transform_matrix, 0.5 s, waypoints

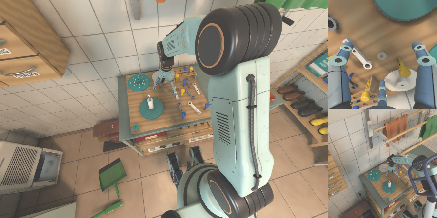R 515 62 50, -1 0 -100, 88 48 -1, 142, tips 0 -80 148, 70 40 147, -69 40 147. Base. Camera 53 194 596, 48 -12 -87, -25 -97 0
matrix: -0.478 0.878 -0.006 0.515 0.878 0.478 -0.003 0.062 0.000 -0.006 -1.000 0.050; gripper: 0.142; thumb: 0.000 -0.080 0.148; index: 0.070 0.040 0.147; middle: -0.069 0.040 0.147
base: 0.000 0.000 0.000

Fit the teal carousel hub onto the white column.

matrix: -0.478 0.878 -0.006 0.516 0.878 0.478 -0.003 0.062 0.000 -0.006 -1.000 0.070; gripper: 0.121; thumb: 0.000 -0.068 0.146; index: 0.059 0.034 0.146; middle: -0.059 0.034 0.146
